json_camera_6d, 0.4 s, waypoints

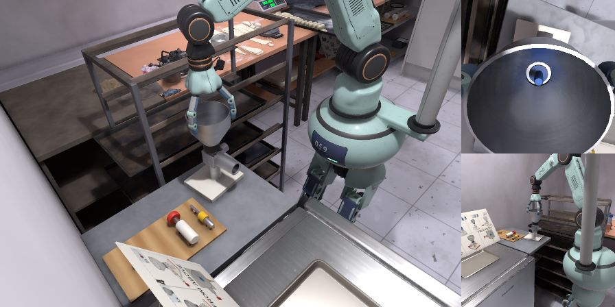R -64 -104 883, 7 76 65, 51 54 -67, 118, tips 0 -67 148, 60 32 147, -57 34 148. Base. Camera 743, -6 -76 -65
{"arm": {"position": [-0.064, -0.104, 0.883], "rotation": [0.857, -0.377, 0.350, 0.511, 0.535, -0.673], "gripper": 0.118, "thumb": [0.000, -0.067, 0.148], "index": [0.060, 0.032, 0.147], "middle": [-0.057, 0.034, 0.148]}, "base": [0.000, 0.000, 0.000]}

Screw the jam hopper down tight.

{"arm": {"position": [-0.065, -0.103, 0.883], "rotation": [0.912, 0.218, -0.346, -0.403, 0.620, -0.673], "gripper": 0.103, "thumb": [0.000, -0.056, 0.149], "index": [0.042, 0.026, 0.148], "middle": [-0.044, 0.025, 0.149]}, "base": [0.000, 0.000, 0.000]}
